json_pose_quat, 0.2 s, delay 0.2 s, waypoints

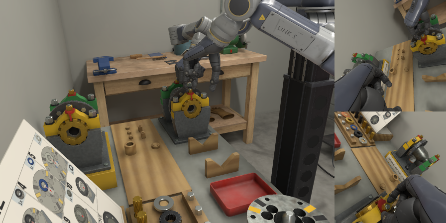R 378 -56 197, 0 -1 -100, 89 45 0, 9, tips 16 30 125, 15 65 126, 6 43 74, -10 40 66, -22 39 60. L 439 200 290, 0 0 -100, -50 87 0, 27, tips 15 -17 124, 15 -76 125, 6 -43 74, -10 -40 66, -22 -39 60. Base. Camera 720 835 505, -25 -89 -39, -96 29 -5
{"right": {"position": [0.378, -0.056, 0.197], "rotation": [0.003, 0.525, 0.851, -0.002], "gripper": 0.009, "thumb": [0.016, 0.030, 0.125], "index": [0.015, 0.065, 0.126], "middle": [0.006, 0.043, 0.074], "ring": [-0.010, 0.040, 0.066], "little": [-0.022, 0.039, 0.060]}, "left": {"position": [0.439, 0.200, 0.290], "rotation": [0.002, -0.259, 0.966, 0.001], "gripper": 0.027, "thumb": [0.015, -0.017, 0.124], "index": [0.015, -0.076, 0.125], "middle": [0.006, -0.043, 0.074], "ring": [-0.010, -0.040, 0.066], "little": [-0.022, -0.039, 0.060]}, "base": [0.000, 0.000, 0.000]}

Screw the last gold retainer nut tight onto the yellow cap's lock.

{"right": {"position": [0.378, -0.055, 0.197], "rotation": [0.004, 0.507, 0.862, 0.000], "gripper": 0.010, "thumb": [0.015, 0.030, 0.125], "index": [0.015, 0.064, 0.125], "middle": [0.006, 0.044, 0.073], "little": [-0.021, 0.039, 0.059]}, "left": {"position": [0.439, 0.201, 0.289], "rotation": [-0.001, -0.262, 0.965, 0.001], "middle": [0.006, -0.043, 0.073], "ring": [-0.009, -0.040, 0.066], "little": [-0.021, -0.039, 0.059]}}
